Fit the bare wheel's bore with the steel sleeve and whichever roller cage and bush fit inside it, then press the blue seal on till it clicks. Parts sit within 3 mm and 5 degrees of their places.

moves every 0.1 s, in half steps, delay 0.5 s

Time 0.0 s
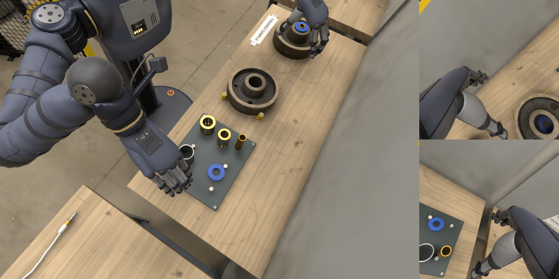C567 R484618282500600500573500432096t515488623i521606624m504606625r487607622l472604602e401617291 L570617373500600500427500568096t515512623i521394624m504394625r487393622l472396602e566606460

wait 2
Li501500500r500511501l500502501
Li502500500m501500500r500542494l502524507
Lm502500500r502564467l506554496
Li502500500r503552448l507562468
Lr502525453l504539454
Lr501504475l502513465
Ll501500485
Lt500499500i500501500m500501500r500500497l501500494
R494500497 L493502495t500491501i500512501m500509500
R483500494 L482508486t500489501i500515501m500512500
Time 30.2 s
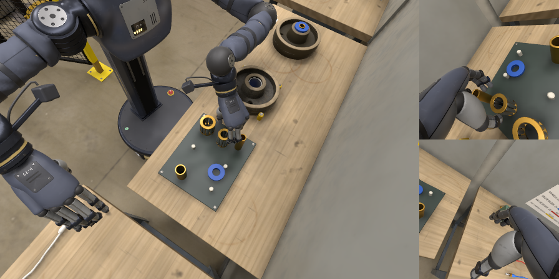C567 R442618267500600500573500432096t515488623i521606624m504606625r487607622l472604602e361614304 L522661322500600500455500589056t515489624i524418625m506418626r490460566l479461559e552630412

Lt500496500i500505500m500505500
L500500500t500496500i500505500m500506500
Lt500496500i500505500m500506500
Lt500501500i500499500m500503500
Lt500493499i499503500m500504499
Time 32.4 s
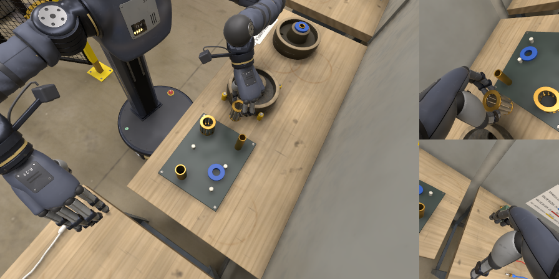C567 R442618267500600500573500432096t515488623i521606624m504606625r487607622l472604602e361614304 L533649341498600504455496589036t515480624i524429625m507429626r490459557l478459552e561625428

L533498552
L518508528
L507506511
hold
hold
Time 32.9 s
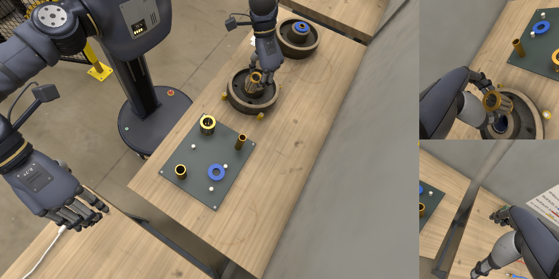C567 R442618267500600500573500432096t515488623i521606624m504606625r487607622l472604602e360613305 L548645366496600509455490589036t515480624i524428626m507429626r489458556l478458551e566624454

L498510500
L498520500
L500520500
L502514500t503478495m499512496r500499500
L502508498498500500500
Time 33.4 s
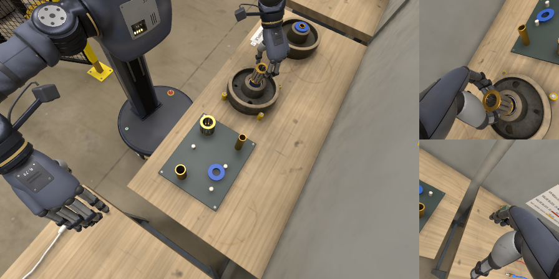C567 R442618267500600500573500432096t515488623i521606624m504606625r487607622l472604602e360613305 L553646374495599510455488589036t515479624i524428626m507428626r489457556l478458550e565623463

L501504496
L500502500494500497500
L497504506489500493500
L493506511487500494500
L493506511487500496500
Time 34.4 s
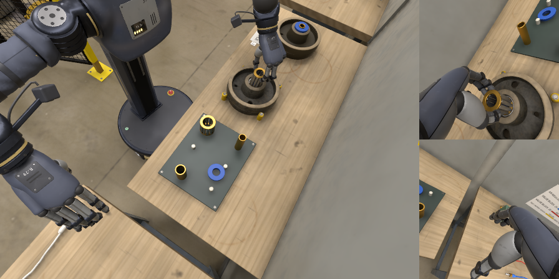C567 R442618267500600500573500432096t515488623i521606624m504606625r487607622l472604602e360613305 L553652374498600503455496589036t516480624i524428626m506429626r490457556l478458550e564627469

L500520502
L498530502
L498534502t500483496i499509498m500508497
L498528502t500494499i500503499m500503499
L500518500t500501500i500499500m500499500
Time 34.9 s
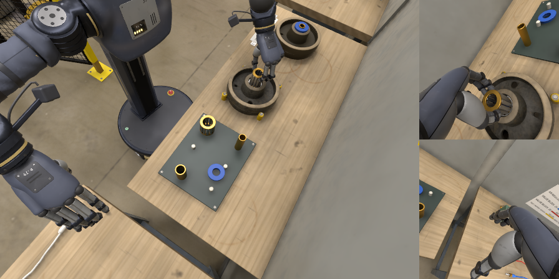C567 R442618267500600500573500432096t515488623i521606624m504606625r487607622l472604602e360613305 L552653375500600500455500589036t516480624i524428626m506429626r490457556l478458550e564628471

L498508500t500502500i500498500m500498500
Lt500503500i500497500m500497500
Lt500504500i500495500m500494500r500501502l500501501
Lr500500504l501502505
Lt499501500r500501504l500501504
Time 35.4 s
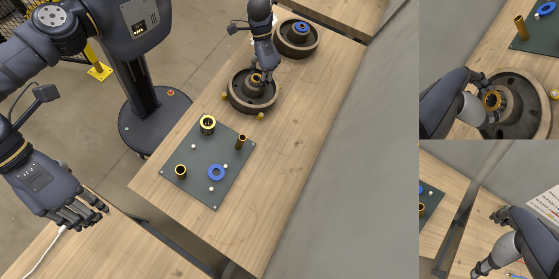C567 R442618267500600500573500432096t515488623i521606624m504606625r487607622l472604602e360613305 L552661375500600500455500589037t516480624i524428626m506428626r490457556l478458550e563631473

L500498500t499498500i499501500m500501500r500502508l501502508
L500490500t499492499i499504499m500504499l501501505
L499482496t500496500i500504500m500504500l501501504
L493480477t500493499i500504500m500504499
L486482455t500501500i500501500m500501500
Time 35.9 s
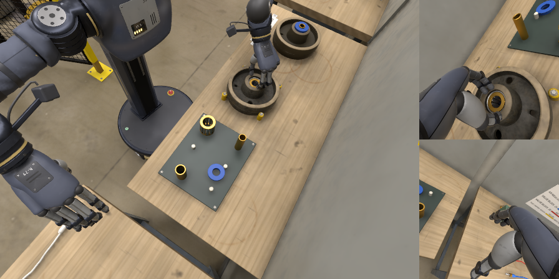C567 R442618267500600500573500432096t515488623i521606624m504606625r487607622l472604602e360613305 L552662375500600500455500589046t516484624i524423626m506423626r490457558l478459552e562631473

L479482430e510498418
L475484413i500499500e505496397
L472482405e498498389
L470482405e490494390
L472480405e485488397
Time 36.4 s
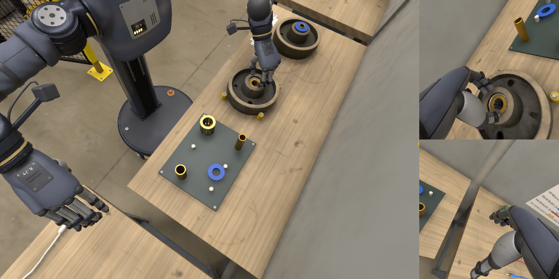C567 R442618267500600500573500432096t515488623i521606624m504606625r487607622l472604602e360613305 L551659373500600500455500589038t515479624i524426625m506426625r490459565l479461559e563631470

L472482405e479486402
L472482405e474482407
L472482407
L475484417
L479488432
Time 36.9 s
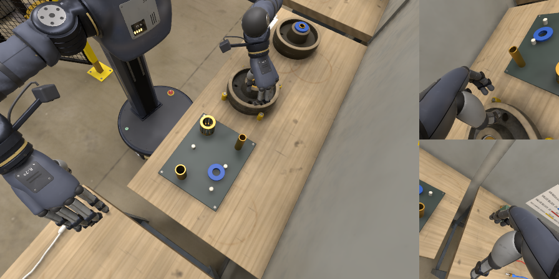C567 R442618267500600500573500432096t515488623i521606624m504606625r487607622l472604602e360613305 L545654349499600500455499589039t515480624i524426625m506427625r490459566l479461559e564630443

L486500457
L493512479
L499512494
hold
hold
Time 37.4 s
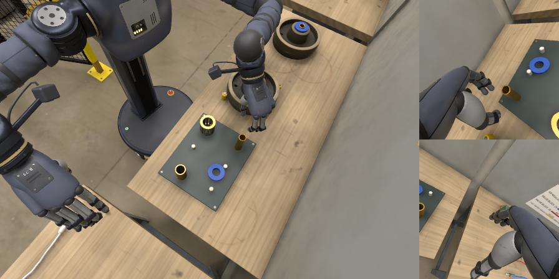C567 R442618267500600500573500432096t515488623i521606624m504606625r487607622l472604602e360613305 L537649324499600501455499589039t515480624i524426625m506426625r490459566l479461559e556625417

hold
L500512500
L500526500
L500538500
L500544500
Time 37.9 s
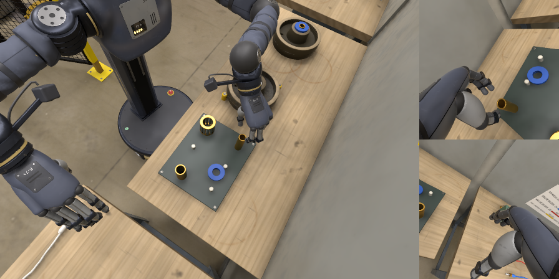C567 R442618267500600500573500432096t515488623i521606624m504606625r487607622l472604602e360613305 L535650317500600500455500589039t515480624i524426625m506426625r490459566l479461559e553625412

L500538500
L500528500t500496500i500504500m500504500
L500516500i500505500
Lm500505500
L500502500t500497500i500505500m500505500
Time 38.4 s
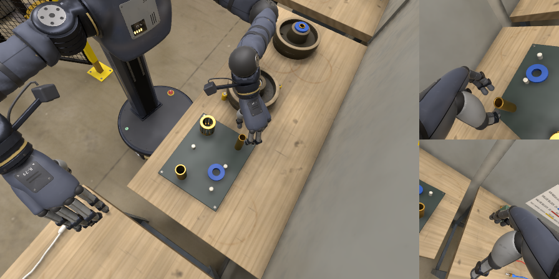C567 R442618267500600500573500432096t515488623i521606624m504606625r487607622l472604602e360613305 L535655317500600500455500589039t515480624i524426625m506426625r490459566l479461559e553628412

Lt500497500i500505500m500505500
Li500505500m500505500
Lt500497500i500505500m501505500
Lt500497500i500505500m501505500
Lt500497500i500505500m500505500
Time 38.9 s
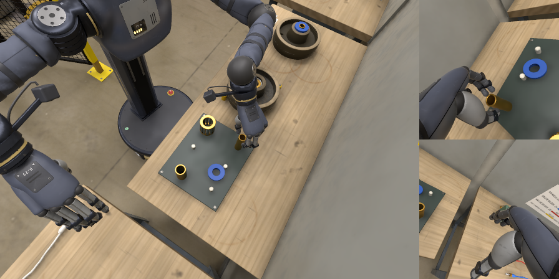C567 R442618267500600500573500432096t515488623i521606624m504606625r487607622l472604602e360613305 L535662317500600500455500589031t515477624i524431625m506430625r490459566l479461559e553632413

Lt500499500i500501500m500501500
Lt500491498i499503499m499503498r500500499l500500499
L500498502t501483495i499506497m500506496r500500497l501500497
L500486502t502478493i498510496m499509495
L500470502t502480494r500500497
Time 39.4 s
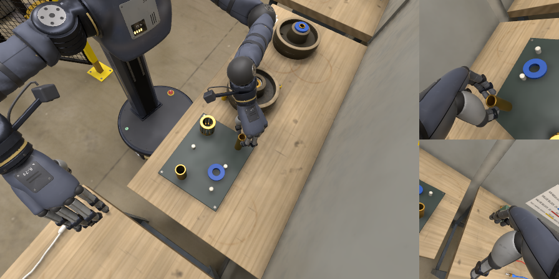C567 R442618267500600500573500432096t515488623i521606624m504606625r487607622l472604602e360613305 L535662317500600500455500589021t515474624i524437626m507437625r490459566l479461559e552632413

L501452506t502480494i498511497m499510496r500500497l501499497
L504444516e511466507
L516450544504500499500r500500497
L526462573506500501500i498511496r500499497l500500498
L530472591506500503500
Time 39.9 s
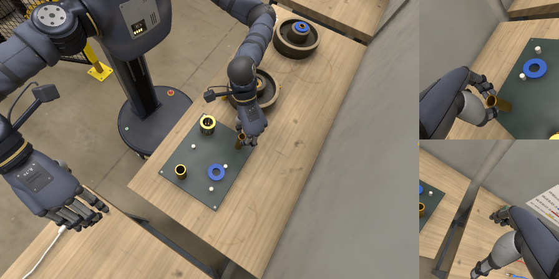C567 R442618267500600500573500432096t515488623i521606624m504606625r487607622l472604602e360613305 L535661317500600500455500589018t515471624i524439625m506438625r490459563l479461557e553631413

L533476597507500505500
L533480599507500505500r500499498l500499499
L531480599508500503500
L531478599508500503500e521484582
L533478597509500505500m501509497r500499499l500499499
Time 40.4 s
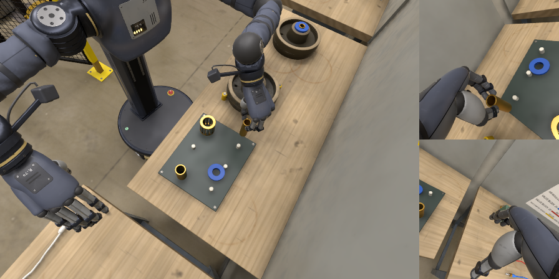C567 R442618267500600500573500432096t515488623i521606624m504606625r487607622l472604602e360613305 L538649327500600502455498589017t515471624i524439626m505439625r490459559l479460554e557625419

L532480593509500505500
L529484583506500503500
L520498558504500501500
L510508533
L504508514502500502500
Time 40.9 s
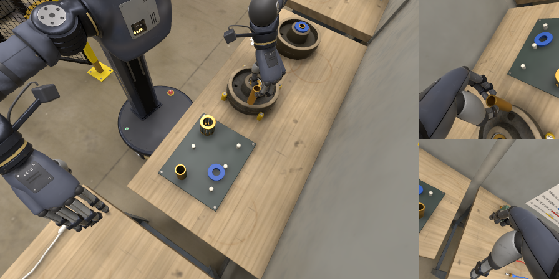C567 R442618267500600500573500432096t515488623i521606624m504606625r487607622l472604602e360613305 L547643354497600508455491589017t515471624i524439625m505439625r490458557l478459552e565624441

hold
hold
hold
L500510498
L502520498502500498500
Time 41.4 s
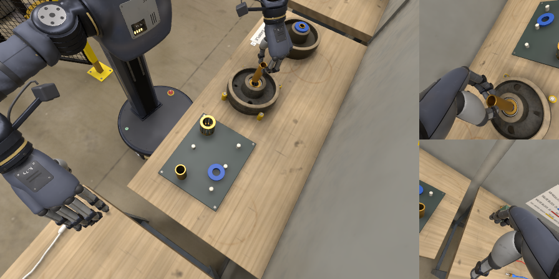C567 R442618267500600500573500432096t515488623i521606624m504606625r487607622l472604602e360613305 L553641373494599512455487588018t515471624i524439625m507439625r490457556l478459551e566623459

L502520498
L502514498
L501508496
L503504496498500498500
L500502500494500497500
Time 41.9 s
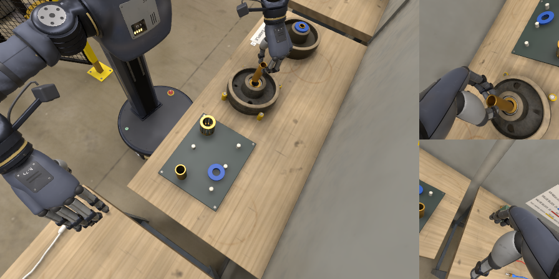C567 R442618267500600500573500432096t515488623i521606624m504606625r487607622l472604602e360613305 L553642373494599513455486588018t515471624i524439625m507439625r490457556l478459551e566623459

L495504509489500495500
L494508515485500494500
L492510517485500492500
L495506511491500495500
L498500502
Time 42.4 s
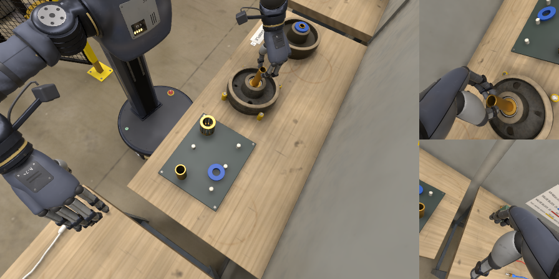C567 R442618267500600500573500432096t515488623i521606624m504606625r487607622l472604602e360613305 L554646372495599513455486588018t515471624i524439625m507439625r490457556l478459551e565625459

hold
hold
L498514502
L498532502
L498548502498500498500
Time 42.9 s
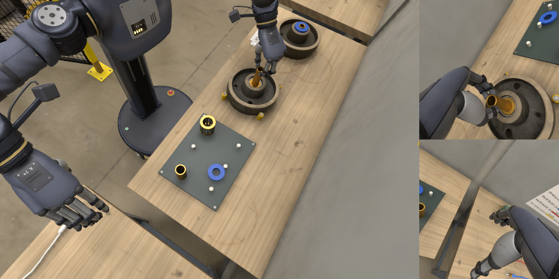C567 R442618267500600500573500432096t515488623i521606624m504606625r487607622l472604602e360613305 L553648374501600502454499589018t515471624i524439625m507439625r490457556l478459551e564627468

L498554502t501485496i499508498m499507497
L500544502t500495499i499503499m500503499
L500528502t500501500i500499500m500499500
L500514502t500502500i500498500m501498500
Lt500503500i500497500m500497500
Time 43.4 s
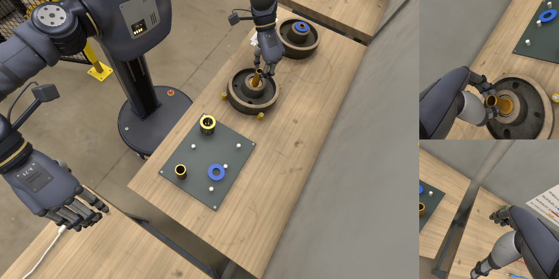C567 R442618267500600500573500432096t515488623i521606624m504606625r487607622l472604602e360613305 L552652374500600502454498589018t515471624i524439625m507439625r490457556l478459551e564629468

Lt500504500i500496500m500496500
L498498500
Lt500501500
L500498500t500501500i500496500m500495500r500502502l500501502
L500486500t500509500i500488500m500487500r500501504l500501503
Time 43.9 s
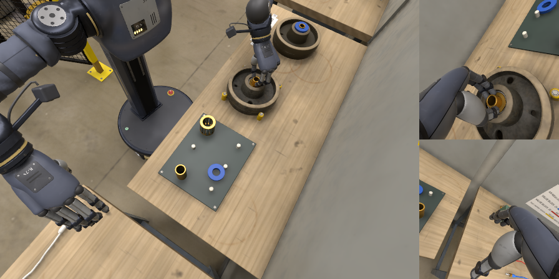C567 R442618267500600500573500432096t515488623i521606624m504606625r487607622l472604602e360613305 L552662375501600501454500589021t515473624i524437626m507437626r490457556l478459551e562633472

L499474496t500517500i500480500m500480500l501503504
L489472479t500518500i500481499m500482499r500501506l501501505e508488469
L480476456i499488499e511490442
L469490429r500501505
L460504410r500500502l500500502
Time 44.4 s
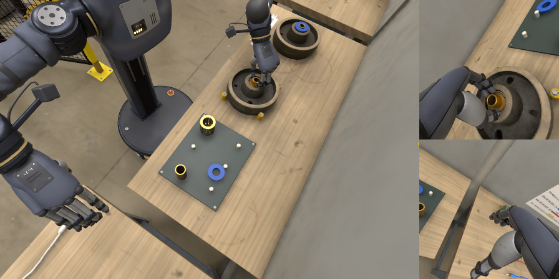C567 R442618267500600500573500432096t515488623i521606624m504606625r487607622l472604602e360613305 L552661375501600501454500589029t515477624i524432626m507433626r490458557l478459551e562633472

L455510405r500500502
L455510405498500500500
L456510407l500500501
L456510407
L455510405
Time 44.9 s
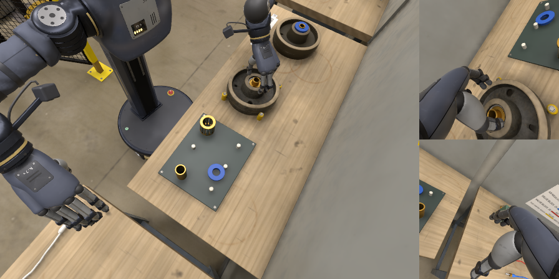C567 R442618267500600500573500432096t515488623i521606624m504606625r487607622l472604602e360613305 L548656365501600501454500589070t515496624i524411625m507411625r490460564l479461558e564631459

L455510405e462494410
L455510405498500500500e456490413
L457512405e451494418
L455512405e445494420
L458510407
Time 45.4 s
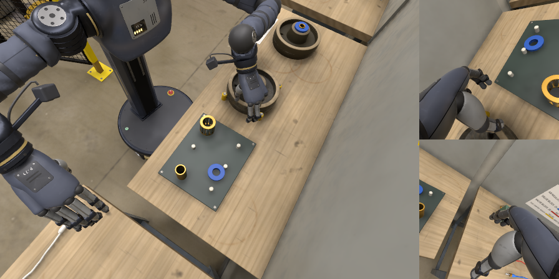C567 R442618267500600500573500432096t515488623i521606624m504606625r487607622l472604602e360613305 L536659339501600501455499589071t515496624i523410625m507411625r490460566l478461559e560634429

L458510411
L461512418e444466439
L474516443e465462462
L490516471e484476482
L499512490e498490498
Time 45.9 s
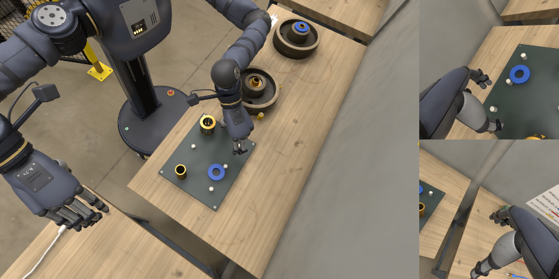C567 R442618267500600500573500432096t515488623i521606624m504606625r487607622l472604602e360613305 L524662312500600501455499589071t515496624i523410625m507411625r490460566l478461559e547632405

hold
hold
hold
L500516500e502498502
L500532500e502496502
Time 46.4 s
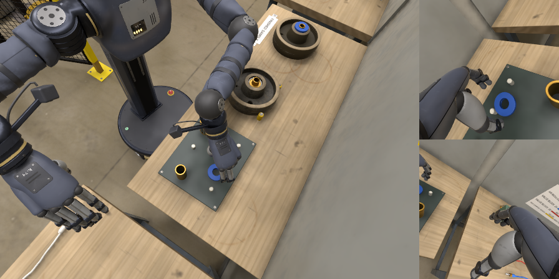C567 R442618267500600500573500432096t515488623i521606624m504606625r487607622l472604602e360613305 L515666294501600501455499589071t515496624i523410625m507411625r490460566l478461559e534626391

L502544502e502506504
L500550502
L500544500
L500530500t500495500i500506500m499504500
L500518500t500494500m499505500
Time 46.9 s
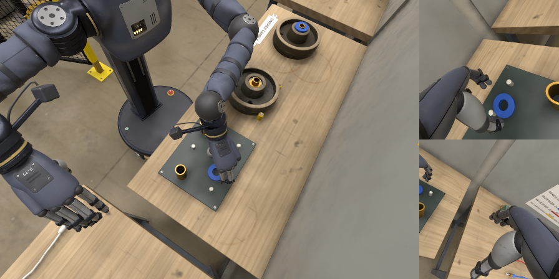C567 R442618267500600500573500432096t515488623i521606624m504606625r487607622l472604602e360613305 L515668293500600500455500589071t515496624i523410625m507411625r490460566l478461559e534625391

Li500506500m500505500
L500502500t500495500i500506500m500505500
Lt500495500i500506500m500505500
Lt500495500i500505500m500505500
Lt500501500i501500500m500505500
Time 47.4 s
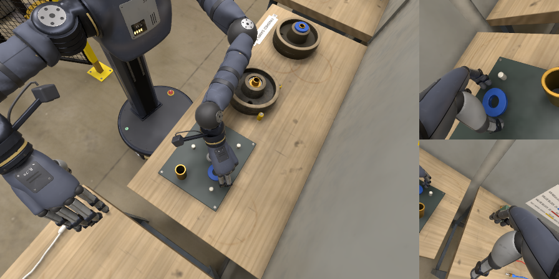C567 R442618267500600500573500432096t515488623i521606624m504606625r487607622l472604602e360613305 L515679293500600500455500589069t515496624i523411625m507411625r490460566l478461559e534629391

Lt500501500m500505500
Lt500495500i500502500m500501500
Lt501484499i499507500m500504499r500500497l501500498
Lt501476497i499511499m500507498
L500496502t501477497m500509498l501500497
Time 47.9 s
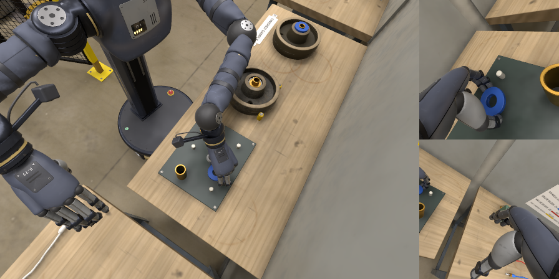C567 R442618267500600500573500432096t515488623i521606624m504606625r487607622l472604602e360613305 L515680293500600500455500589054t515489624i523420625m506420625r490460566l478461559e533629391

L500484502t501477496i499513498m500511497r500500497l501500497
L500466502t502478496
L505446509r500500497l500500498
L511432523r500500497l500500498e528456516
L525438551502500502500e549456536
L539454580504500503500r500499497l500499498e567474562
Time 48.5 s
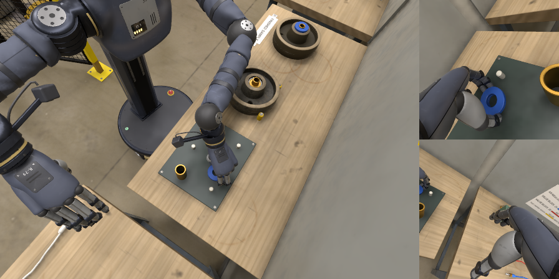C567 R442618267500600500573500432096t515488623i521606624m504606625r487607622l472604602e360613305 L515680293500600500455500589051t515487624i524420625m506421625r490460563l479461557e534629391

L547470595504500503500e570488576
L547480599504500503500e565494580
L547484599504500503500m500511498r499499499l500499499e559492585
L547484599506500503500
L547486599
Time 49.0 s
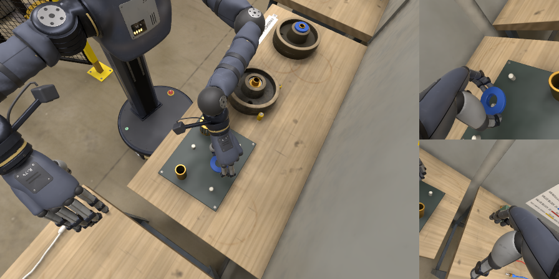C567 R442618267500600500573500432096t515488623i521606624m504606625r487607622l472604602e360613305 L518666299500600501454500589051t515487624i524421625m506421625r491460559l479461554e540621395

L549486599504500501500r500499499l500499499
L549484601506500503500
L547484601506502503500e525488598
Re502502500 L547484599506502503500e517486603
L547486599e511490603
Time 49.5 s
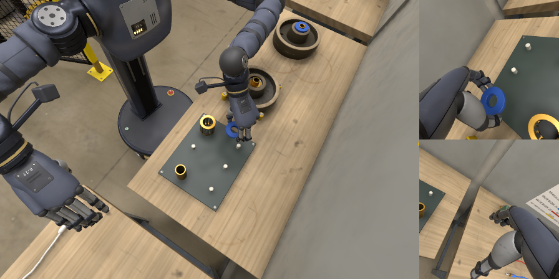C567 R442618267500600500573500432096t515488623i521606624m504606625r487607622l472604602e360613305 L531660326498600504454496589051t515487624i524421625m506421625r490459557l479459552e558618418

L544488593504500503500
L541488583506500503500
L530500561
L517510534
L508510513
